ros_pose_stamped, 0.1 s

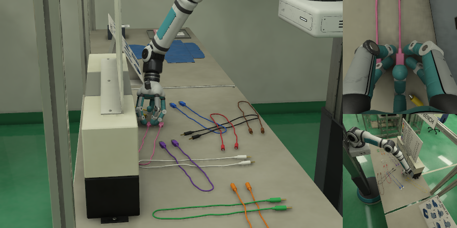R 587 -225 16, 11 46 -88, 41 -83 -38, 27, tips 0 -24 146, 23 -8 147, 12 14 146, 13 -17 94, -19 -8 146. Base. Camera 724 1569 716, -11 -93 -35, -99 12 0
pose: {position: {x: 0.5873, y: -0.2249, z: 0.0164}, orientation: {x: -0.950, y: -0.192, z: -0.101, w: 0.222}}
gripper: {position: 0.0268}
thumb: {thumb_x: 0.0000, thumb_y: -0.0240, thumb_z: 0.1464}
index: {index_x: 0.0234, index_y: -0.0075, index_z: 0.1467}
middle: {middle_x: 0.0124, middle_y: 0.0145, middle_z: 0.1461}
ring: {ring_x: 0.0126, ring_y: -0.0170, ring_z: 0.0937}
little: {little_x: -0.0187, little_y: -0.0081, little_z: 0.1461}
base: {forward: 0.0000, left: 0.0000, turn_left: 0.000}

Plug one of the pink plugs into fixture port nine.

pose: {position: {x: 0.5869, y: -0.2237, z: 0.0135}, orientation: {x: -0.951, y: -0.192, z: -0.101, w: 0.222}}
gripper: {position: 0.0295}
index: {index_x: 0.0235, index_y: -0.0071, index_z: 0.1464}
middle: {middle_x: 0.0115, middle_y: 0.0204, middle_z: 0.1481}
ring: {ring_x: 0.0125, ring_y: -0.0173, ring_z: 0.0937}
little: {little_x: -0.0206, little_y: -0.0021, little_z: 0.1480}
base: {forward: -0.0001, left: 0.0000, turn_left: 0.000}
